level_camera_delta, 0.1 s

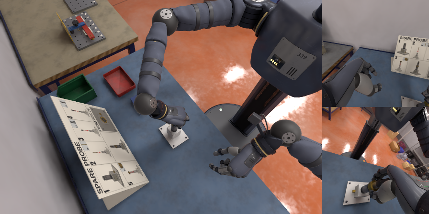R 48 759 342, 1 100 -1, 99 -1 12, 25, tips 15 27 124, 23 67 125, 6 67 125, -10 43 56, -22 42 51. L 169 669 163, -56 79 26, 43 0 90, 15, tips 15 -26 125, 15 -67 125, 6 -44 75, -10 -40 66, -21 -39 60. Base. Camera 1723, -1 88 47, 100 1 0

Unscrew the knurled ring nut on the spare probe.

R501500501501444501485t501517495i499492498m500493497r500500500l500500500 L501500500500500500499t500499499i499500500m500500500r499500500l500500500 B500500500
